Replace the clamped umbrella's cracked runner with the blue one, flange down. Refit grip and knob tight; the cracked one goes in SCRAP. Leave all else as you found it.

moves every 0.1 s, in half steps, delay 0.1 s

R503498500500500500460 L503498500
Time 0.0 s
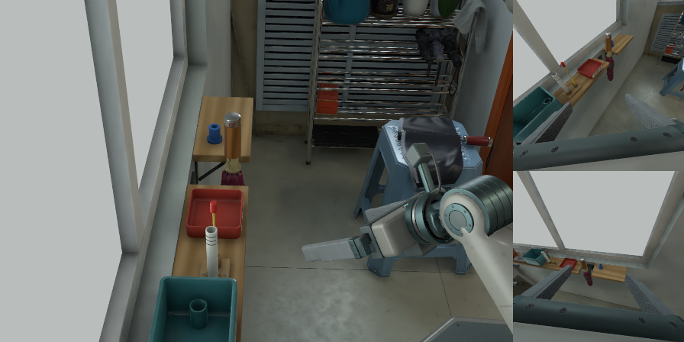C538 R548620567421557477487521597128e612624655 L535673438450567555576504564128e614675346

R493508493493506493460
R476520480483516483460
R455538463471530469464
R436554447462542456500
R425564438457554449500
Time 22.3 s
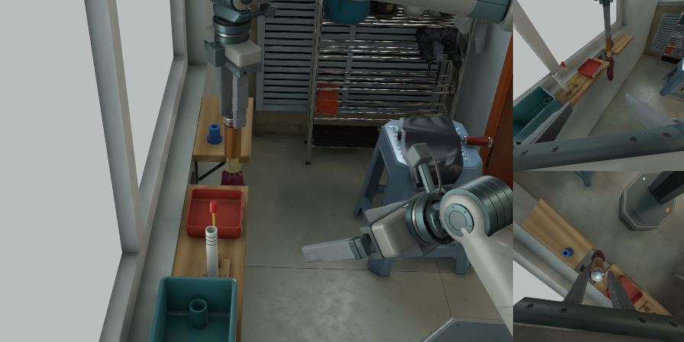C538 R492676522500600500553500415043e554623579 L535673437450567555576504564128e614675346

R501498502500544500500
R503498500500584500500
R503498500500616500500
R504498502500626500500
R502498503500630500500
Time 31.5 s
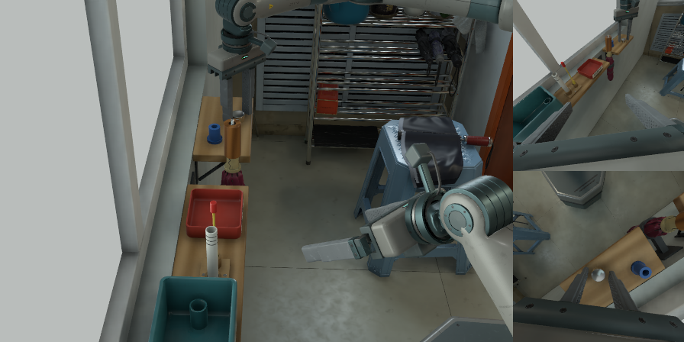C538 R493706569500600500427500431049e567640613 L535674437450567555576504564128e614675346

hold
R507474503 L491498526501498502460
R516450501 L481500553501496502460
R541428503 L465502586504494502460
R571424504 L454502608504492502470
R595424507 L448500622505492504500
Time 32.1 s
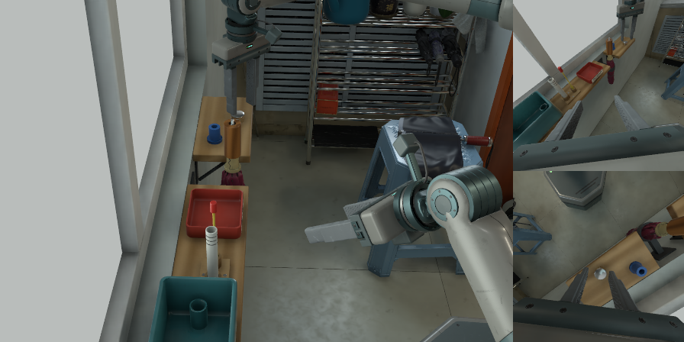C538 R499696569500600500427500431049e569635618 L530674449448566555574503567058e601680355

R609428506 L447498627505492504500
R614432506 L447500627505492504500
R616432505 L447500627505492504500
R614434503 L446502626505492504500
R610436504 L446502626506492505500
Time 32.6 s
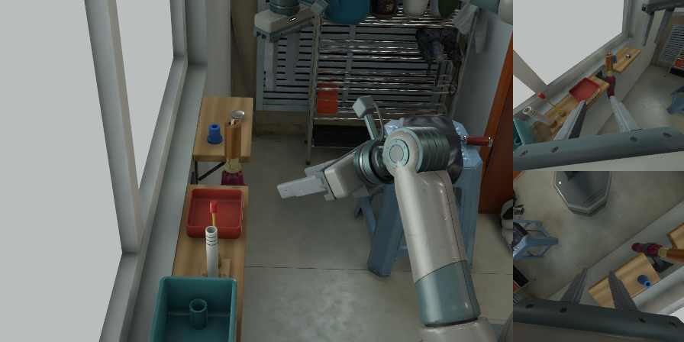C538 R522681570499600500427499431049e580629631 L518675476444563554570502571058e577689381

R594446502 L445502624506492505500
R574456502 L445502624506492505500
R546474499 L447502623507492503500
L446504621507492503500
L442514612505492504500
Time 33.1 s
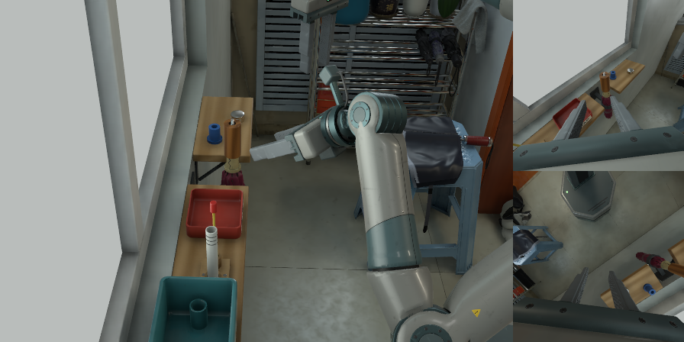C538 R536673571499600500427500431049e586626637 L506676504439559553566501575058e564693408

L436526601505494504500
L436540584
L438546568
L447544547501498502500
L460536530
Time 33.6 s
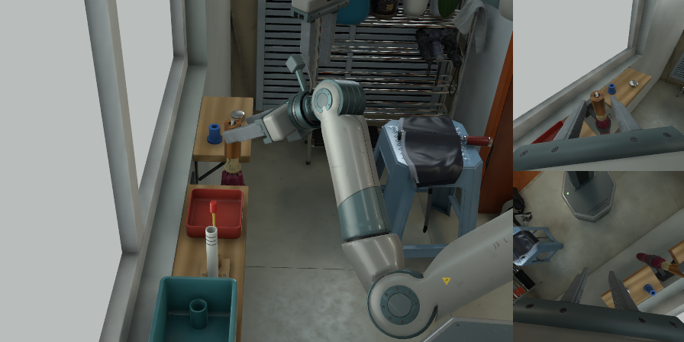C538 R536673571500600500427500431049e586626637 L492683522437558552564500577058e561695424

L478522513
L491510504
hold
hold
hold
L502498496500500500460
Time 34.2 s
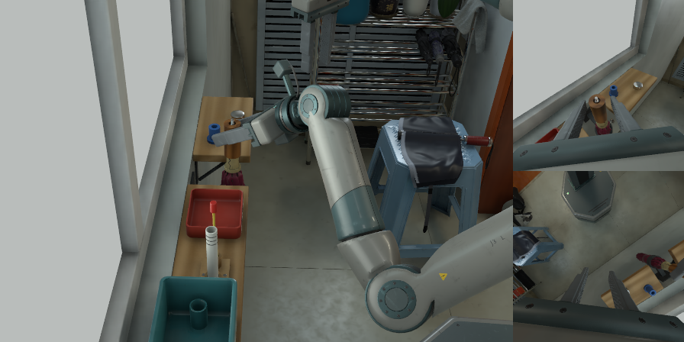C538 R536673571500600500427500431049e586626637 L489686524437557552564500577058e562696426

L502498496500500500460
L502498496500500500460
L502498499500500500490
L502498499500500500490
L502498499500500500490
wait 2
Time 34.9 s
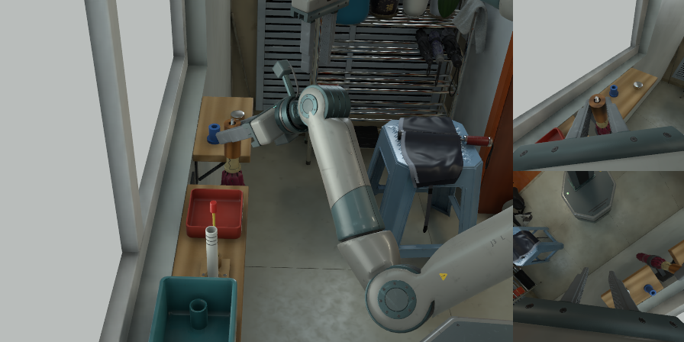C538 R536673571500600500427500431049e586626637 L489687524437557552564500577032e562696426

hold
hold
hold
hold
R501498494 L504496495
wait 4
R492504481496518508504 L503472498
R478512464490540517500 L503444498
R463522443481566528500 L503410498
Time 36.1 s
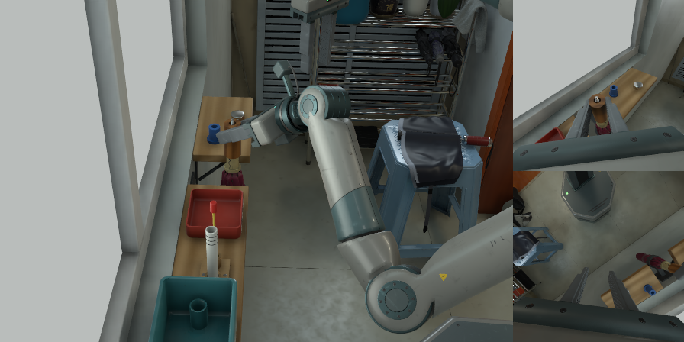C538 R535674569498600499424497435053e585626636 L489685524437557552564500577032e560694426

R452528431472582534500 L504394495
R445532421464592535500e497536500 L504384492e461434520
R443532418457594533500 L506386484
R443530415449592531500 L516414450
R443530415445590529500 L526448416
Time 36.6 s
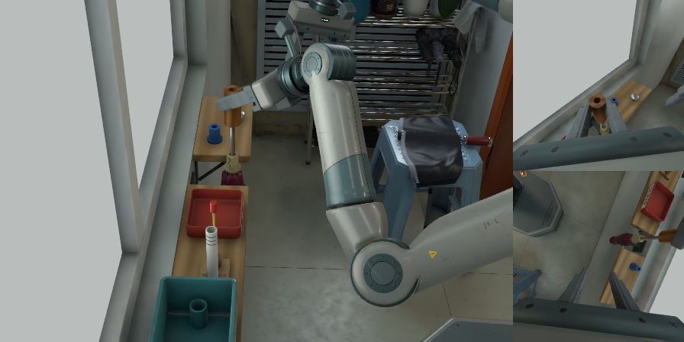C538 R523681555470594486405469495053e584634636 L489663523437557552564500577032e553681429

R441528416438586526500 L534480388
R441528416431584524500 L536496377
R443528418424580521500 L536504374
R444530420421574519500 L536506374
R437534420423564515500 L536506374
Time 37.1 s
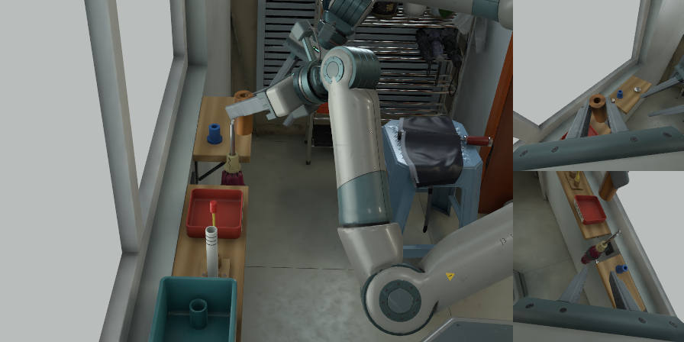C538 R510687537441576473431470566053e582654631 L496659499436557552564500577032e559683407

R429542423429554513500 L536506374e557518394
R421550433448538510500 L538506376
R423554446469522507500 L538506376
R435548463486510505500e484546450 L538506376500500500500
R453536474 L538506376
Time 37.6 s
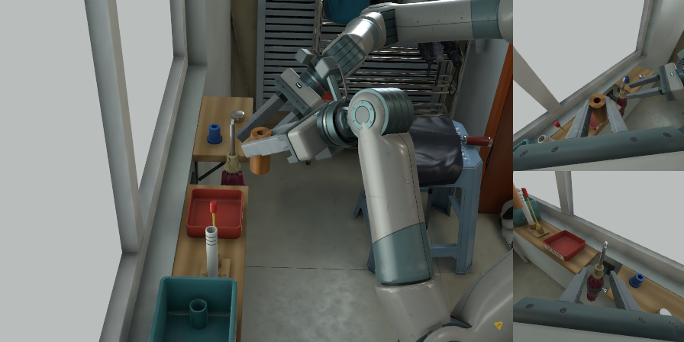C538 R495697523427559466458499591053e581676619 L504660472437557552564500577032e572685384

R474522487 L539504378
R489510495500500500460 L538504383
R498502501500500500460 L532502402
R501498502500500500460 L523502425
R505498497500500500478 L513500456
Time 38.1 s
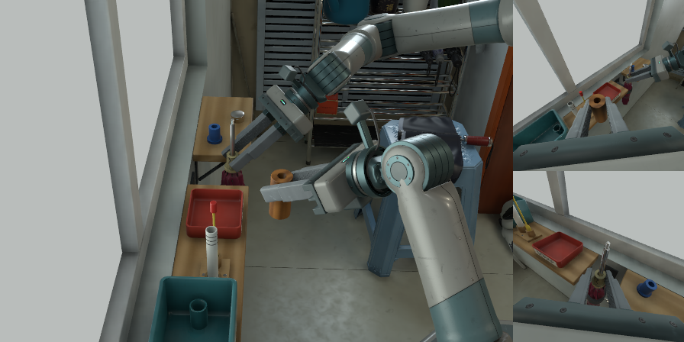C538 R489701521426558467459500591022e580677617 L511662448437557553564500577032e591684364

hold
hold
R505498497500498500500
hold
hold
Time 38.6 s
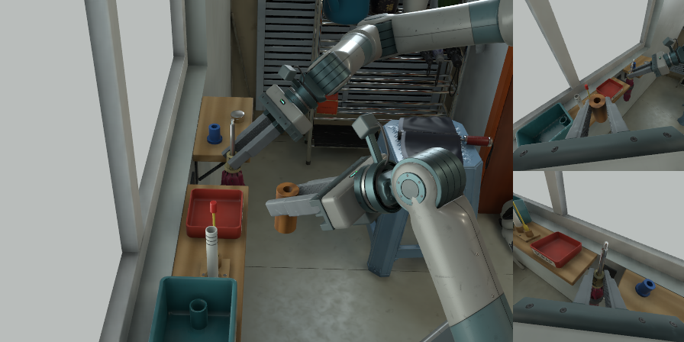C538 R489701521426558467459500591022e579677616 L512662444437557552564500577032e593683362

hold
hold
hold
L504498502
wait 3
R505470497
R505440497
R505402497
R505382497e469436497
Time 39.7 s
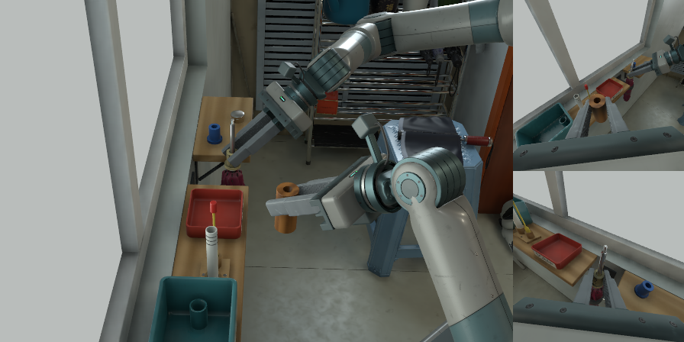C538 R489696521426558467459500591022e578673617 L512662444437557552564500577032e593683362

R505370497e467424499
R504370492e465422492
R502386474500496500500e462430478
R497414451500492500500e460450460
R489466418500488500500e459480441
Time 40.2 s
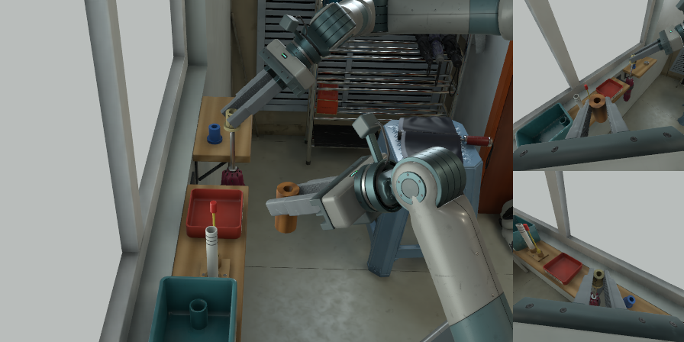C538 R489672520427560467459499591022e570658614 L512662444437557552564500577032e593683362

R482516391498486501500e462514424 L502498499
R478554381500484500500e466530416
R479564380498484501500e470536411
R481564382500482503500
R484564389500484503500
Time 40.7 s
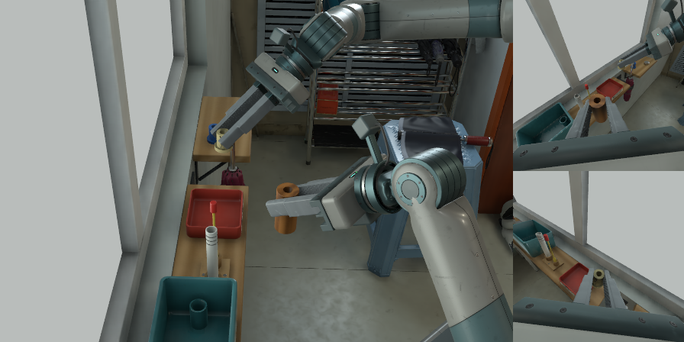C538 R485677495431559459449500586022e563662597 L512662444437557552564500577032e593683362

R487564416500488503500
R493560449498492501500
R498540480
R501520494
hold
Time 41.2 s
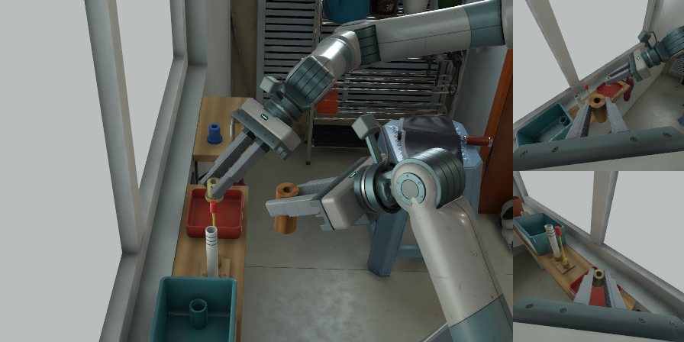C538 R482689481433558453442500582022e562669588 L512662444437557552564500577032e593683362

hold
hold
hold
hold
R503496505
R503496508
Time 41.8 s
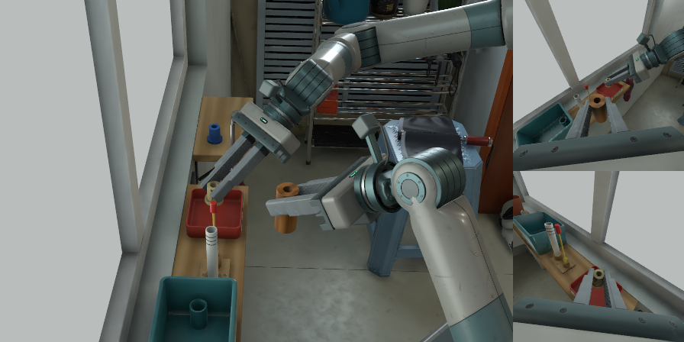C538 R482690481433558453442500582022e562669588 L512662444437557552564500577032e593683362

hold
hold
hold
R501516502
R501534502
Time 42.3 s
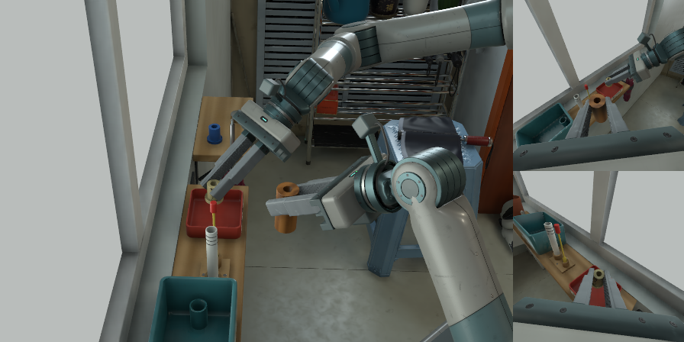C538 R482689482433558453442500582022e562669588 L512662444437557552564500577032e593683362

R503552500
R503552500
R504544502
R502532503
R502516503e502504499
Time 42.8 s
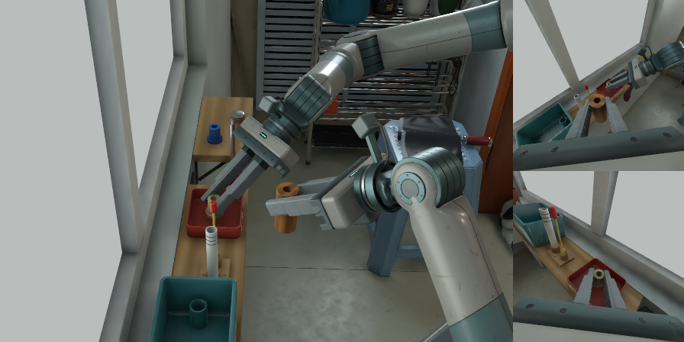C538 R482700482433558453442500582022e565676588 L512662444437557552564500577032e593683362

R501508502500500500524
R501500502
hold
hold
hold
hold
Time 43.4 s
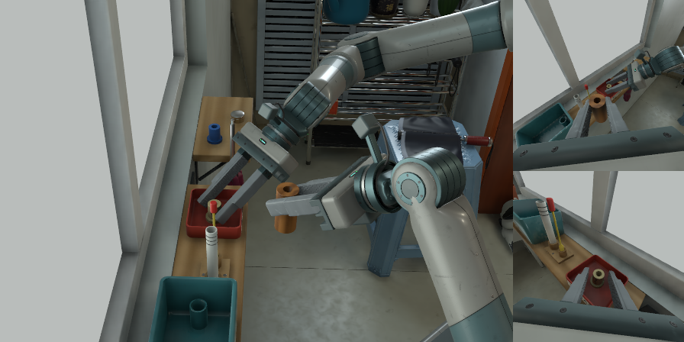C538 R482702482433558453442500582046e565676588 L512662444437557552564500577032e593683362

R519482513
R538468527500500500506
R562454547
R580452561500502500500
R585462580500504500500
R579478596500506500500e543498592
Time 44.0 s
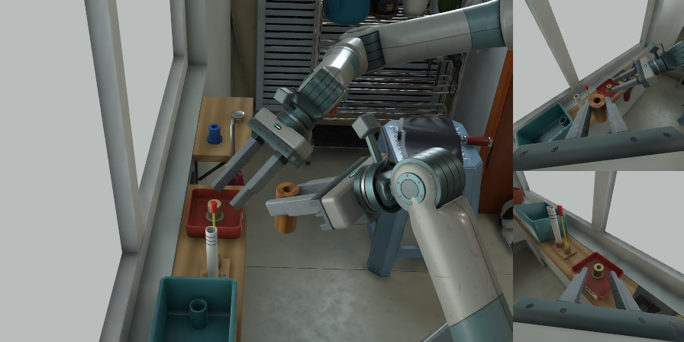C538 R492694489433558454443500582052e569674600 L512662444437557552564500577032e593683362

R561490611500506500500e552494603
R543494624500506500500e560490607
R526494631500508500500e565486606
R515496633500508500500e570482603
R507496632500508500500e572476599
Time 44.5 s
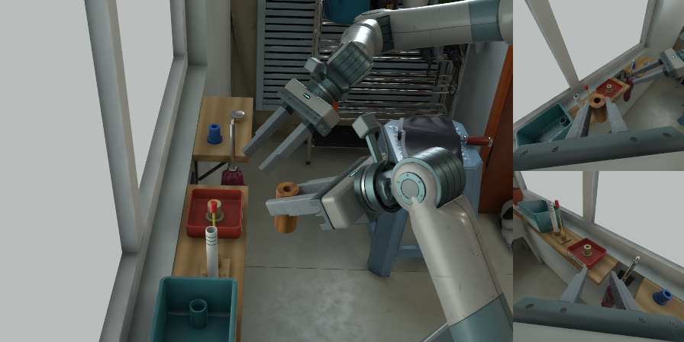C538 R503692514430558457447499585052e581673622 L512662444437557552564500577032e593683362

R500496632500506500500
R490494632498506501500
R479494630498506501500
R458496618498508501500
R441500600500508500500e527474532
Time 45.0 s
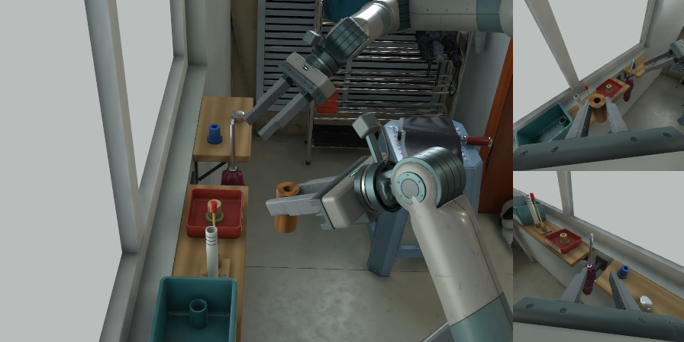C538 R501692542428557460451500587052e597667640 L512662444437557552564500577032e593683362

R434510563e500484507
R443518530e486498490
R463516506e482506485
hold
hold
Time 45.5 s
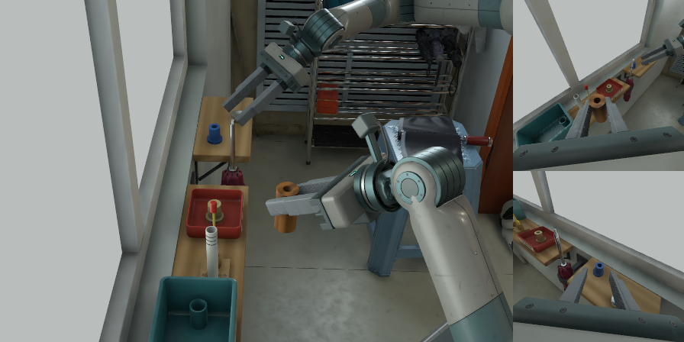C538 R489695553427558462454500589052e596665640 L512662444437557552564500577032e592683362

hold
hold
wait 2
R503498498
R502500496
hold
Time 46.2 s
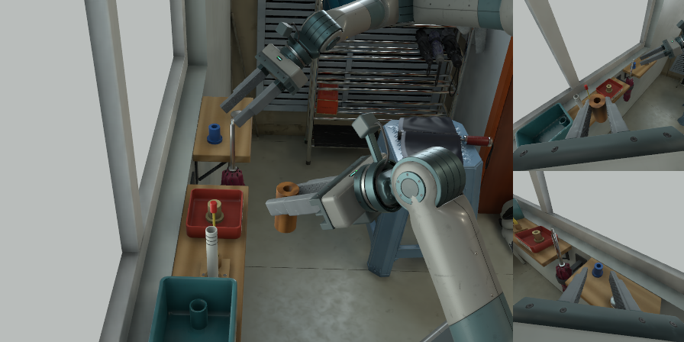C538 R489695552427557462454500589052e596666640 L512662444437557552564500577032e592683362

hold
hold
R489506495
R475516488
R462528480498502501500
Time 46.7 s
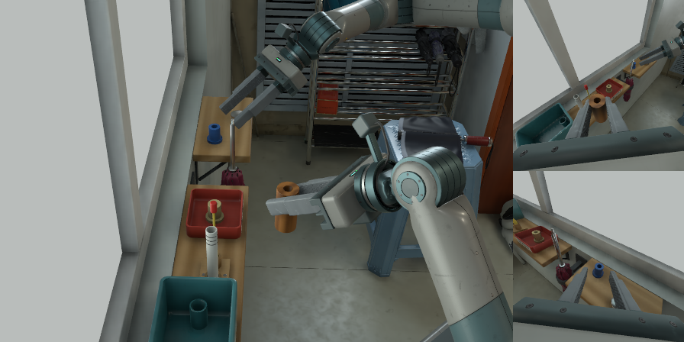C538 R487696551427557462454500589052e594667638 L512662444437557552564500577032e592683362

R455534478
R461530479
R470522485501500502500
R484512491
hold
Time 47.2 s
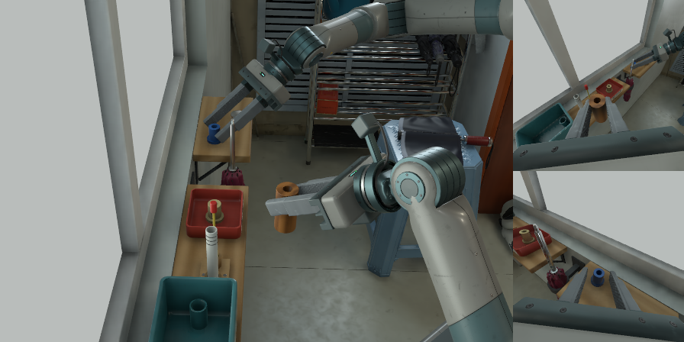C538 R479702547427557463454500589052e589671632 L512662444437557552564500577032e592683362

hold
hold
R503498500500500500460
R503498500500500500460
R503498500500500500462
hold
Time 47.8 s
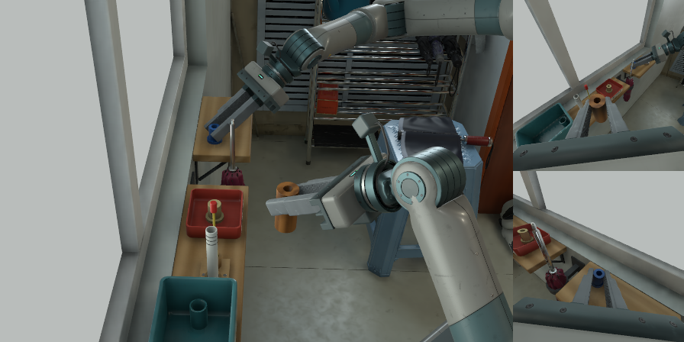C538 R479702547427557463454500589023e589671632 L512662444437557552564500577032e592683362

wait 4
R501496502
hold
hold
hold
R503470500
R505442494e487468502
R513410476500502500500e475456496
R521396453
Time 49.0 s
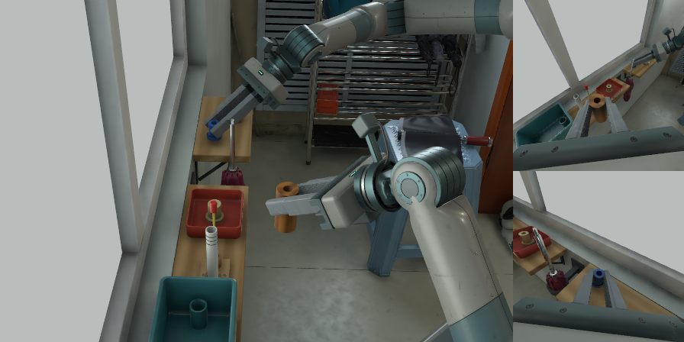C538 R479697547427557463455500589023e588667632 L512662444437557552564500577032e593683362

R529388433500504500500
R532390424500504500500
R535396414500504500500
R537406413500504500500e442458445
R534430420500504500500
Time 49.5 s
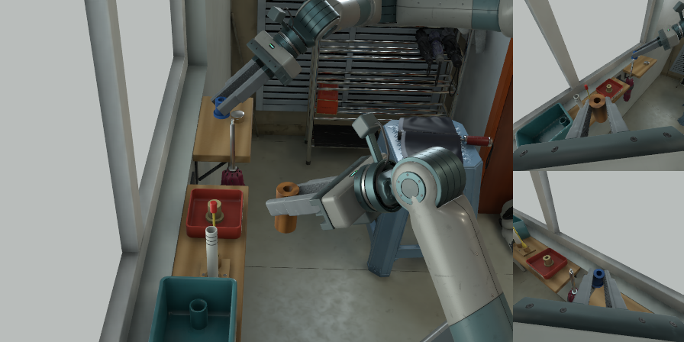C538 R485674532426557465457500590023e577658624 L512662444437557552564500577032e593683362

R530456435
R520480459500502500500
hold
hold
hold
